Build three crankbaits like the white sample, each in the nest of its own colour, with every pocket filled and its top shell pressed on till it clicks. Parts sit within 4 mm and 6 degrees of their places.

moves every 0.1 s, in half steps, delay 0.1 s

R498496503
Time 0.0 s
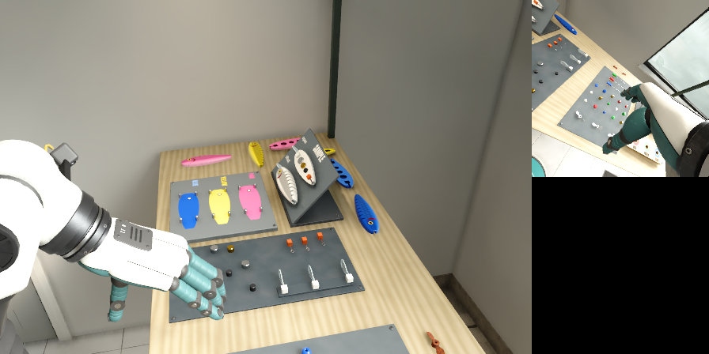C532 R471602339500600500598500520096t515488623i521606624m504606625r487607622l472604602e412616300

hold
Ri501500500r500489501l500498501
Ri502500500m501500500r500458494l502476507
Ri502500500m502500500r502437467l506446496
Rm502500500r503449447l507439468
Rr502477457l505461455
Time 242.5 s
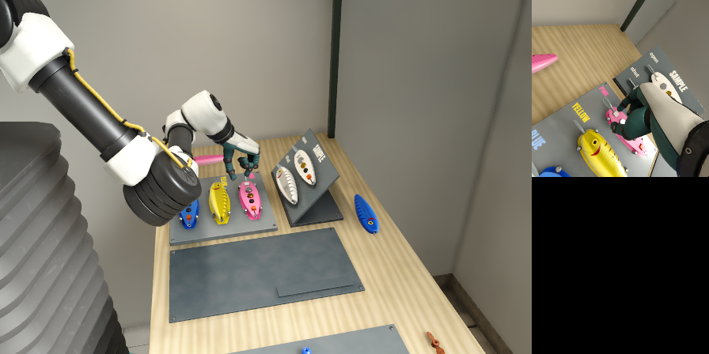C532 R481649488492600495581509557012t515527625i515566626m507543574r490541565l479540559e459597394

R468498498501438498500
R468498498501438498500
R468496498503436500500
R470498496503436500500
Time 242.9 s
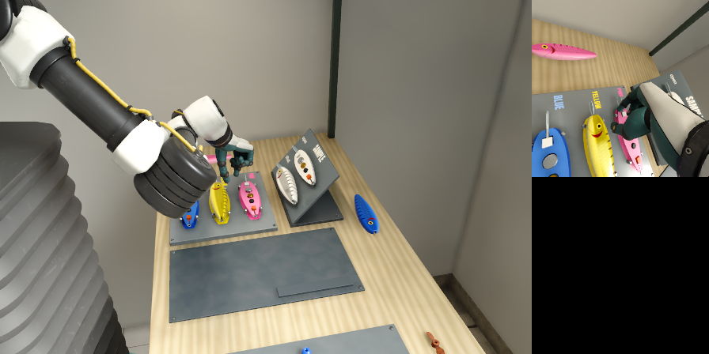C532 R475649487496600494550507587012t515527625i515566626m507543574r490541565l479540559e467587388

R470498496503436500500
R470498496503436500500
R470498496501436498500
R470498496500438500500
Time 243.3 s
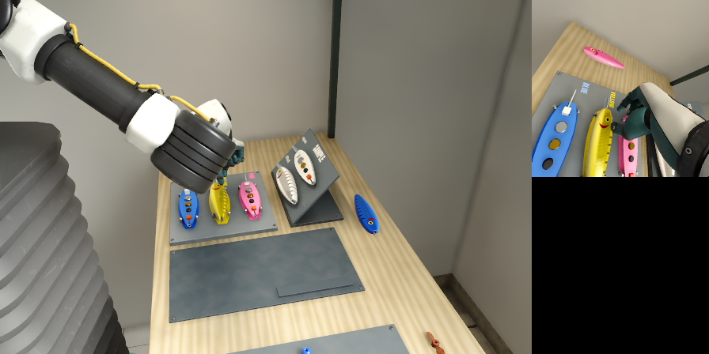C532 R469649486500600495502505600012t515527625i515566626m507543574r490541565l479540559e477573388

R468498498502436501500
R470498496502436501500
R470498496502436501500
R470498496500436503500
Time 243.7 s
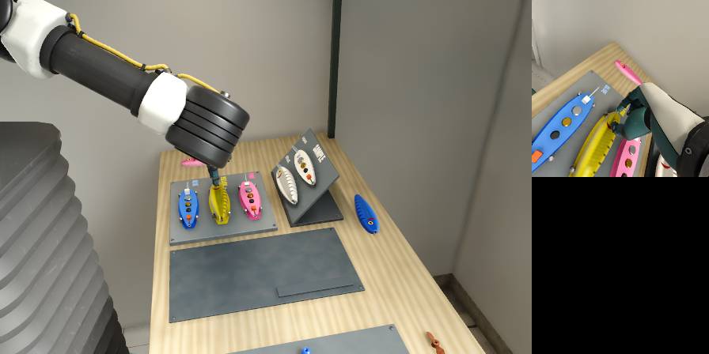C532 R463649484502600496459505591012t515527625i515566626m507543574r490541565l479540559e481568393

R470498496500436503500
R468496495502436504500
R468496495500434503500
R470496496502434501500
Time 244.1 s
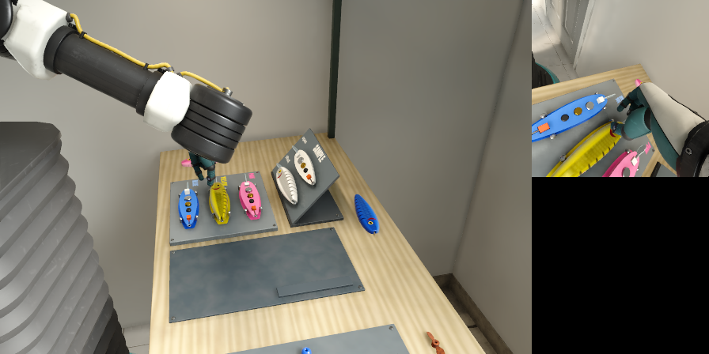C532 R458650484502600497428503570012t515527625i515566626m507543574r490541565l479540559e480570396

R470498496502436501500
R470498496500436503500
R470498496500436503500
R470498496500436503500
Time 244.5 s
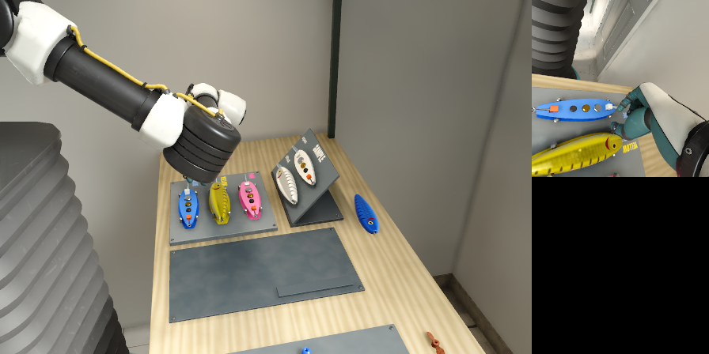C532 R452649483501600499404501527012t515527625i515566626m507543574r490541565l479540559e472586403

R471498495502440501500
R477498497500450500500
R484498498500466500500
R491498498500482500500
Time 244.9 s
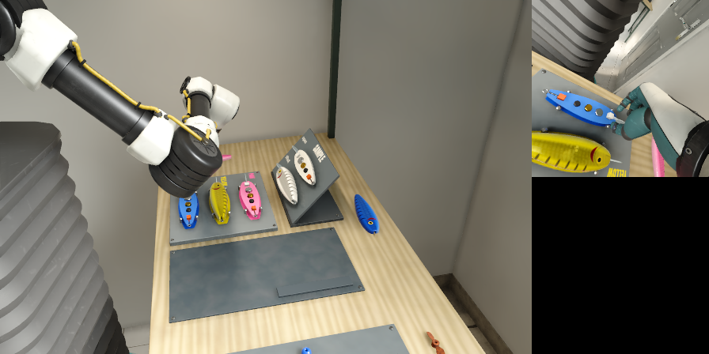C532 R447649482500600500401500489012t515527625i515566626m507543574r490541565l479540559e463595410

hold
R498498499498498499500
hold
hold
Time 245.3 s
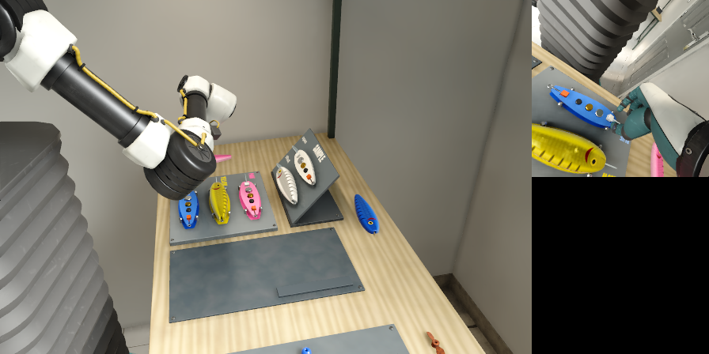C532 R447650482500600500401500484012t515527625i515566626m507543574r490541565l479540559e462596411

hold
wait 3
R498496499
hold
hold
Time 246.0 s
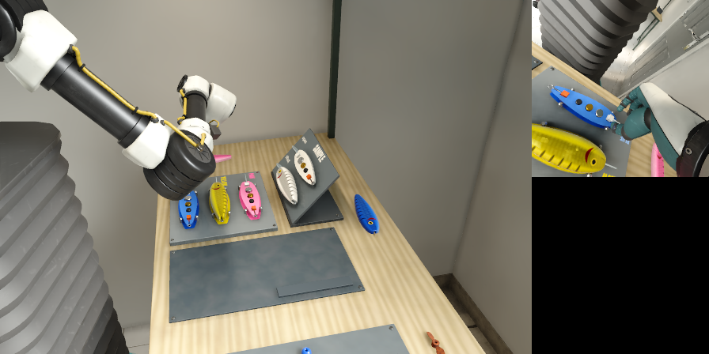C532 R446649481500600500401500484012t515527625i515566626m507543574r490541565l479540559e463596411

hold
R498510496
R499522494500502500500
R498526496
R498520499
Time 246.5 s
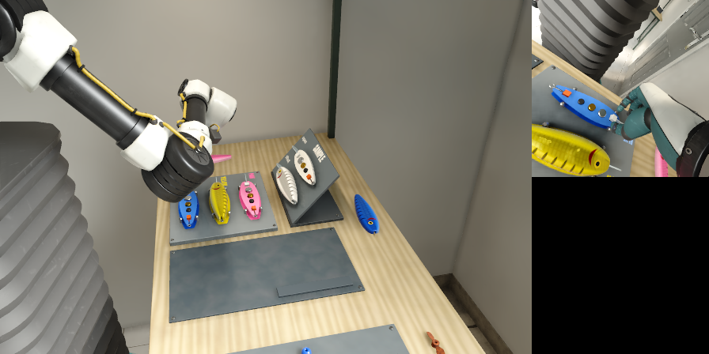C532 R447653481500600500401500485012t515527625i515566626m507543574r490541565l479540559e462597410

R497512500
hold
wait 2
Rt500506500i500495500
hold
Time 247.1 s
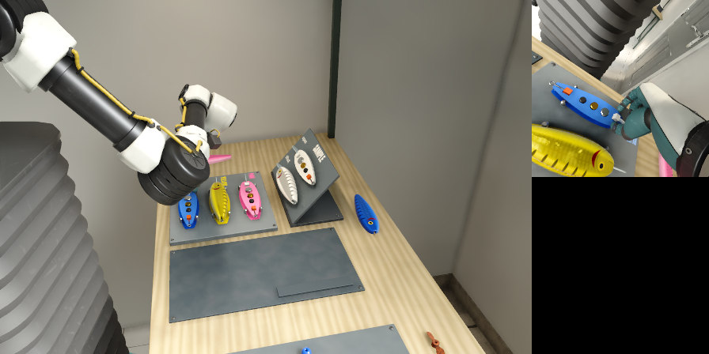C532 R447655481500600500401500485012t515527625i515566626m507543574r490541565l479540559e460598410

Rt500506500i500494500
Rt500501500i500494500
Rt500504499i500496499
Rt501508497i501493497m500500498r500500498l500500498
